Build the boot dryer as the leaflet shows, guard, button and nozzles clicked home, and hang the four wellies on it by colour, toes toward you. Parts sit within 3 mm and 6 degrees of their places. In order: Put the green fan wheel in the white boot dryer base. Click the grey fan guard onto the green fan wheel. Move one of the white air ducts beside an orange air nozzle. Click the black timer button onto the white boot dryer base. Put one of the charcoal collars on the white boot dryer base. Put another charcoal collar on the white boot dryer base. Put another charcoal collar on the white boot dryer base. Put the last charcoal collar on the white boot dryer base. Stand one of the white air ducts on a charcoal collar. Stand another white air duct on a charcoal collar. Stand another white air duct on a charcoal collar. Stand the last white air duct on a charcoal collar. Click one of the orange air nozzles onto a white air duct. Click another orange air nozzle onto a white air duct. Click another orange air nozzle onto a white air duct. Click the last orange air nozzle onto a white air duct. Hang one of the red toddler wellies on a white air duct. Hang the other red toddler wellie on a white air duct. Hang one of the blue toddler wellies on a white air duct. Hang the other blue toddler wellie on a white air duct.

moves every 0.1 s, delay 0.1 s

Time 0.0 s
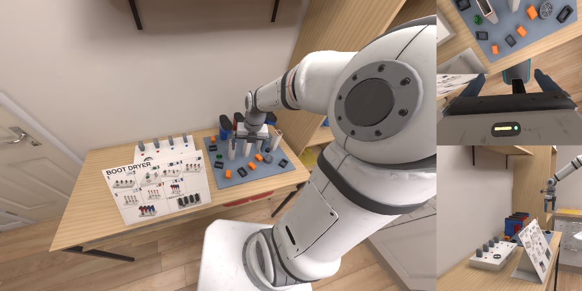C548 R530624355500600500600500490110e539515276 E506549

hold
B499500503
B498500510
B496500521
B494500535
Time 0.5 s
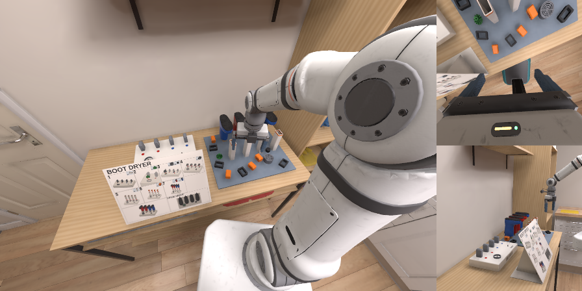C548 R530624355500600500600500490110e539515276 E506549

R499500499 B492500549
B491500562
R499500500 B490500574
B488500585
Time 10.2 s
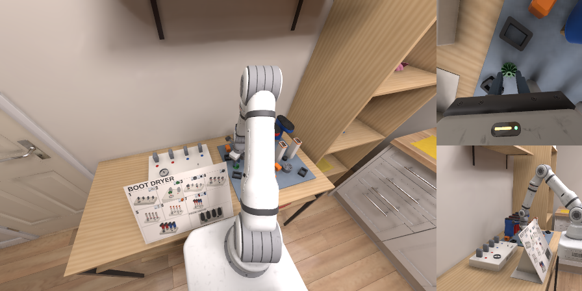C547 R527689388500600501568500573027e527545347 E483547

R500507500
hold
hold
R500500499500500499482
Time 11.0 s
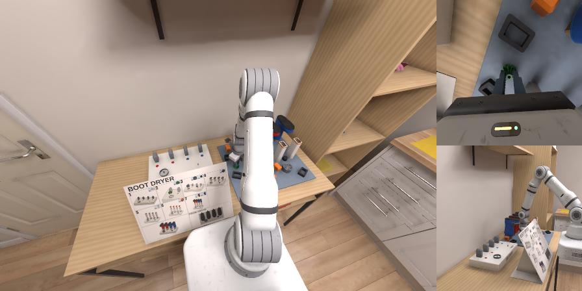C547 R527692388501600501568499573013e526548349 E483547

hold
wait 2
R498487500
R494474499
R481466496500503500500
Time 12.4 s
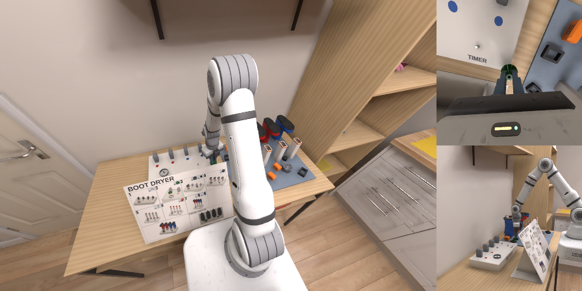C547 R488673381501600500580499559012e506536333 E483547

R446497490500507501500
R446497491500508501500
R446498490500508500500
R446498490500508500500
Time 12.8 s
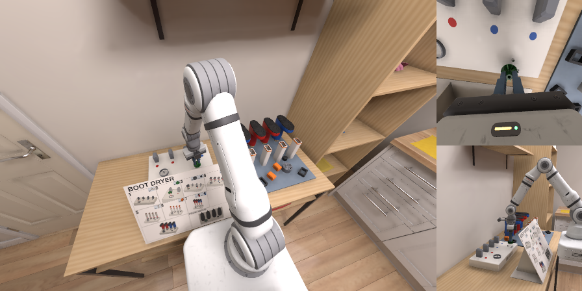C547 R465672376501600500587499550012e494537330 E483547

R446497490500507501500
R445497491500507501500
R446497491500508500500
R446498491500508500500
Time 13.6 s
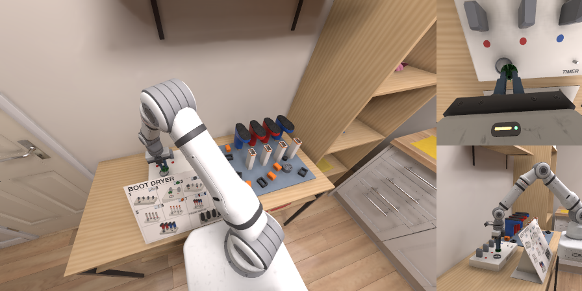C547 R423671368501600500595499531012e472546324 E483547

hold
R500500500500500501500
hold
hold
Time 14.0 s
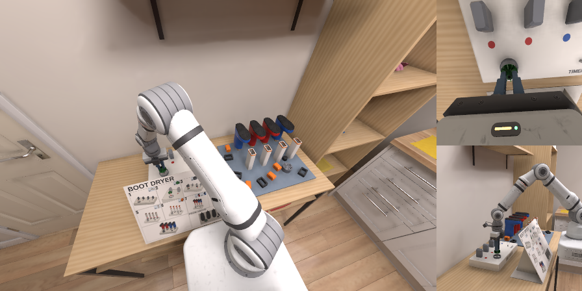C547 R420672368501600500595499530012e470547324 E483547

R501505500
R501510500
R500512500
R499510500
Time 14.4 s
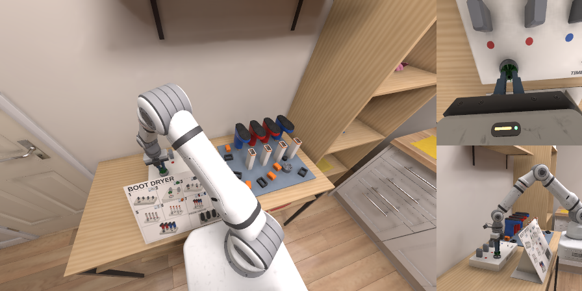C547 R420675368501600500595499530012e469549325 E483547

R500510499
R500510499
R500509500
R500506500
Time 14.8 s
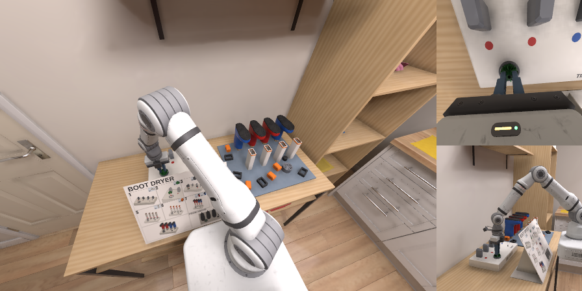C547 R420679368501600500595499530012e467551326 E483547

R501503500
hold
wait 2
R500500500500500500513
hold
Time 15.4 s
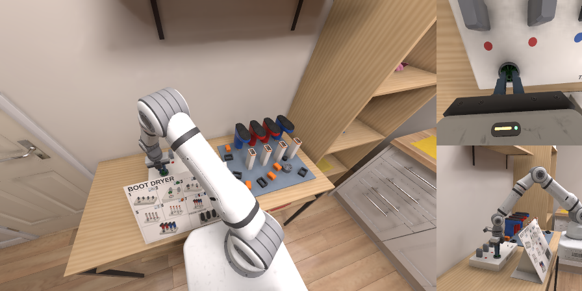C547 R420680368501600500595499530012e467552327 E483547

hold
hold
R500500500
hold
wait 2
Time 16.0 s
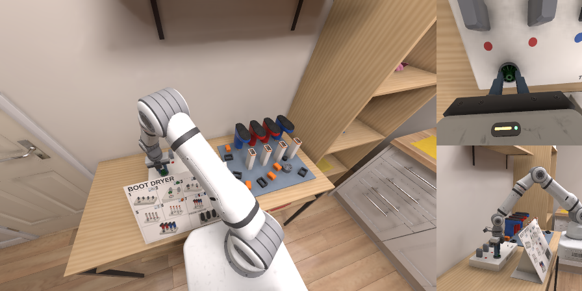C547 R420680368501600500595499530025e467552327 E483547

R502490500
R506480500500499500540
R521475501500498500540
R538477502499497500540
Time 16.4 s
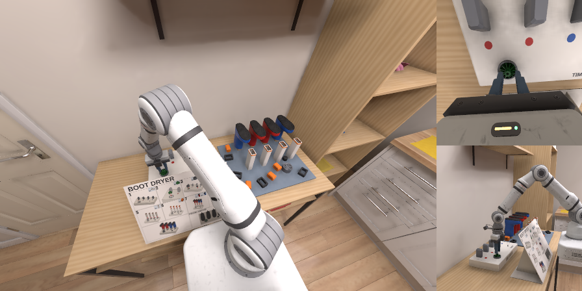C547 R422675368501600500595499531030e469549326 E483547

R549480504500496500538
R554483504500496500500
R555484504500496499500
R556484504500496499500
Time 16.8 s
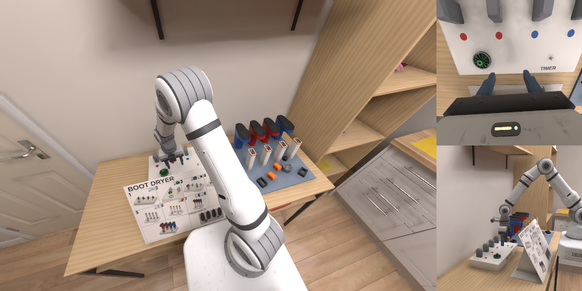C547 R443667370500600500593500536066e482539324 E483547

R555485504500495500500
R555486504500495500500
R556487504500496499500
R556487504500496499500
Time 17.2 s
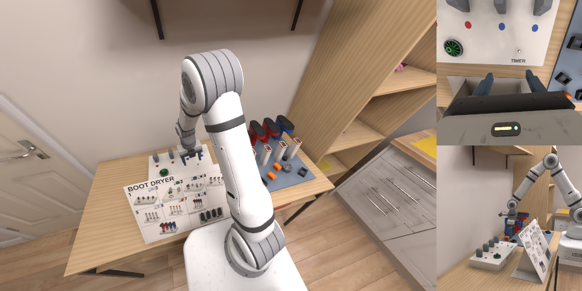C547 R467661372500600500591500542072e496531321 E483547

R556487505500495499500
R556487505500495500500
R556488504500496500500
R556489504500496499500
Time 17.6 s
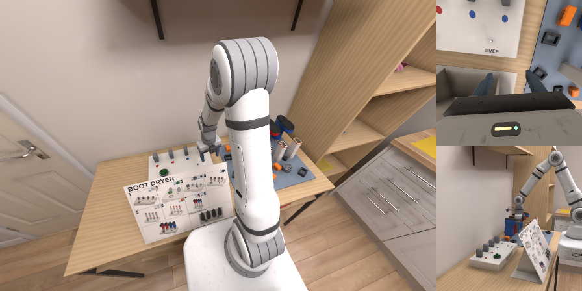C547 R491655374500600500588500548072e509525317 E483547

R556490505500495499500
R557491505500495499500
R557492505500496499500
R557492505500496499500
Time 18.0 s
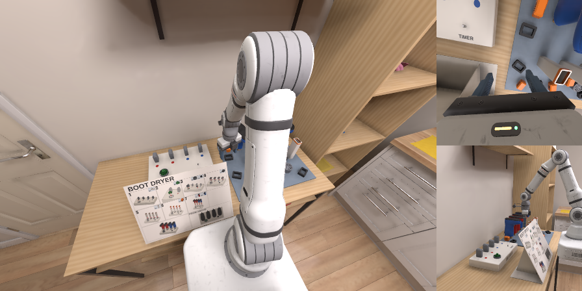C547 R515651376500600500584500554072e520523314 E483547

R557492505500495500500
R557493505500495500500
R557494505500496499500
R557495505500496499500
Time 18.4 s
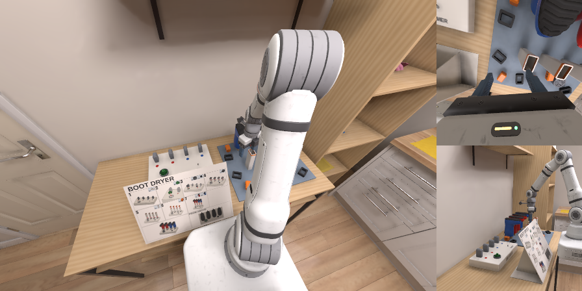C547 R539648378499600500580500560072e529522313 E483547

R558496505500495499500
R558497506500495499500
R558498506500495499500
R558500506500495499500
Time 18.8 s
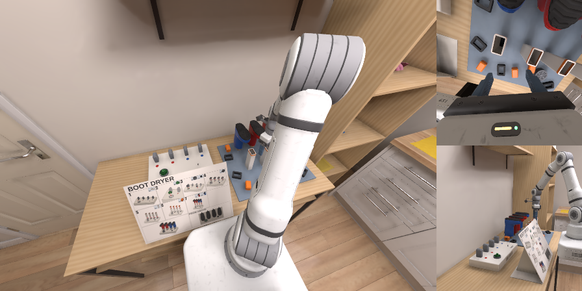C547 R563646380500600501576500565072e539524315 E483547

R557504505500496499500
R556510505500496500500
R552520505500496500500
R548531504500496499500
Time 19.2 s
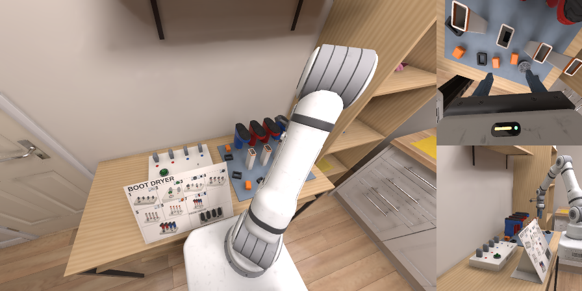C547 R587649382499600500571500570072e550529319 E483547

R539541503500497499500
R529548503500498499500
R520552503500498499500
R512553502
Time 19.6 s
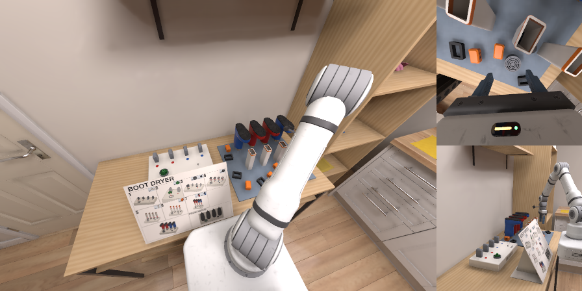C547 R603667383500600500568500573072e564540329 E483547

R506544501
R502532500
R500516500
hold
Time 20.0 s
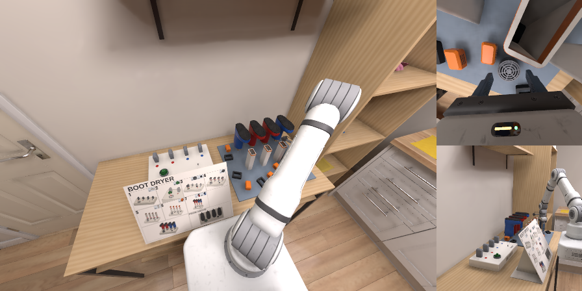C547 R605684383500600500568500574072e571551337 E483547

R500500500
hold
R500501500
R500508500
R500517500
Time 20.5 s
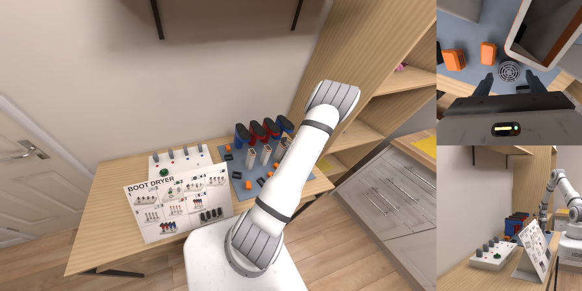C547 R605685383501600500568500574072e572552337 E483547

R500521500
R500519500
R500511499
hold
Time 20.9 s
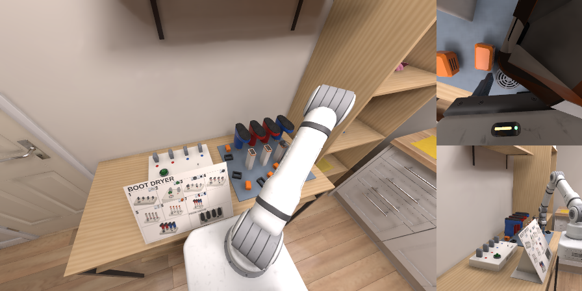C547 R605692383500600500568500574072e574557340 E483547

R500500500
R500500500500500501472
hold
R500500500500500500500
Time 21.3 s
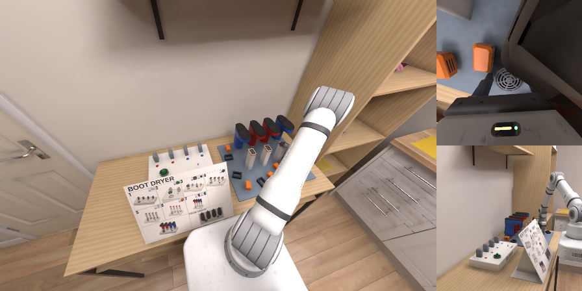C547 R605693383500600500568500574072e574557341 E483547

hold
hold
hold
hold
hold
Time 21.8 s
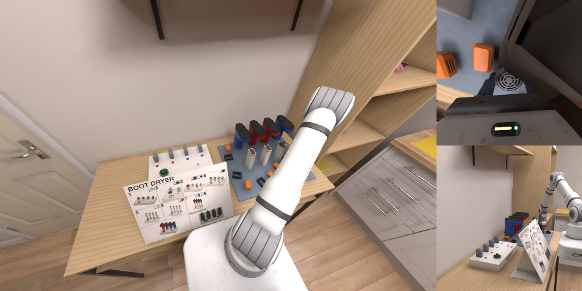C547 R605693383500600500568500574057e574557341 E483547

R500486500
R499472500
R496457499
R492449499
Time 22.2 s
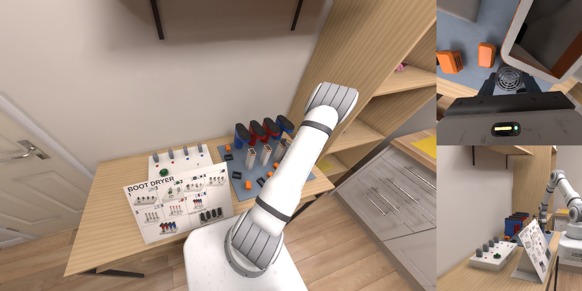C547 R605686383500600500568500574057e573553339 E483547

R487446499500501500500
R480448498500502500500
R472453498500503500500
R464458498499503501500
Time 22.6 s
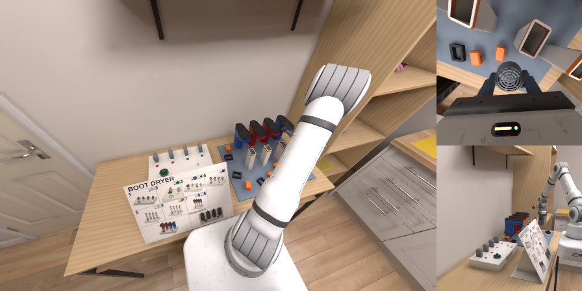C547 R598663383501600501569499572057e563539329 E483547

R456468497499503501500
R450477496500504500500
R446486495500505500500
R445493496500505501500
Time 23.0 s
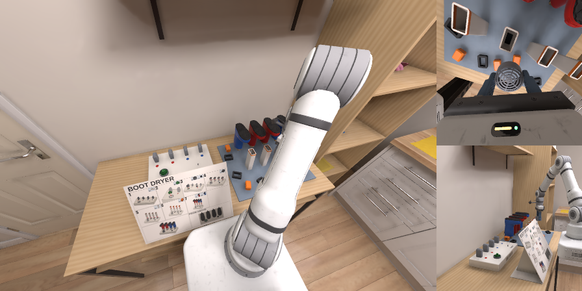C547 R579651381501600500573499568057e550529321 E483547

R444498496500504501500
R444500496500504501500
R443501496500504501500
R444502496500505501500
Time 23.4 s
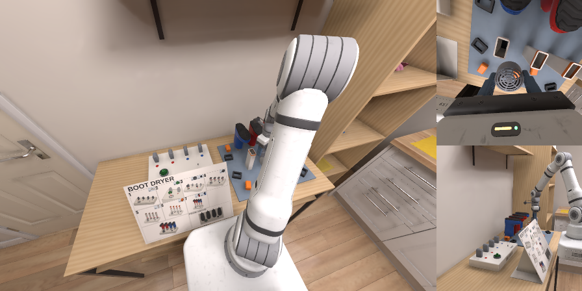C547 R555650379500600500577500563057e538524316 E483547

R444503496500505500500
R444504496500505500500
R444504496500504501500
R444504496500504501500
